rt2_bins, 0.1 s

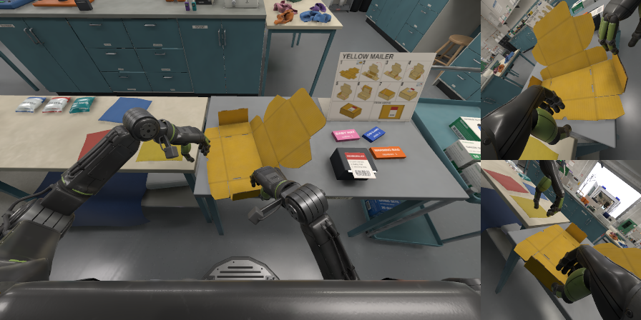R 355 -57 908, 14 11 -98, 91 38 18, 26, tips 15 27 124, 21 67 126, 4 68 126, -13 68 122, -28 70 109. L 473 147 932, 0 0 -100, -63 78 0, 34, tips 15 -23 124, 21 -71 125, 5 -71 125, -13 -72 122, -28 -74 109. Base. Head 0 54. Camera 95 1 1429, 59 0 -81, 0 -100 0

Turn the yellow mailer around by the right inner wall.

0 129 135 127 126 132 117 187 128 128 128 128 128 128 128 128 128 128 128 128 128 128 128 128 128 128 128 128 128 165 128 128 128 128 128 128 128 128 128 128 128 128 128 128 128 128 128 128 128 128
